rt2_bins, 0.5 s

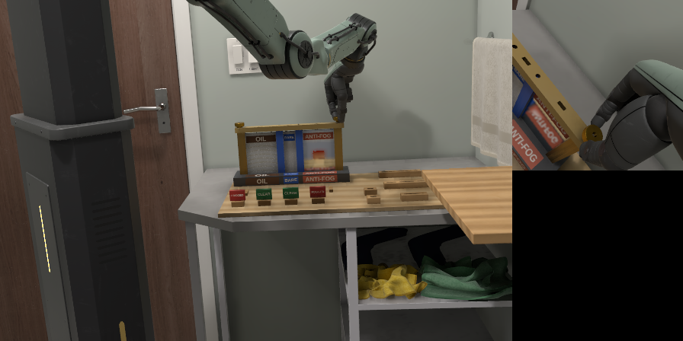R 734 341 199, 1 0 -100, 33 94 0, 11, tips 21 35 149, 21 76 150, 8 54 84, -13 50 75. Base. Camera -390 -937 444, 53 82 -23, 83 -56 -7

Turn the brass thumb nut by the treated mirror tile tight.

0 128 128 128 128 128 128 237 113 132 128 142 125 128 128 128 128 128 128 128 128 128 128
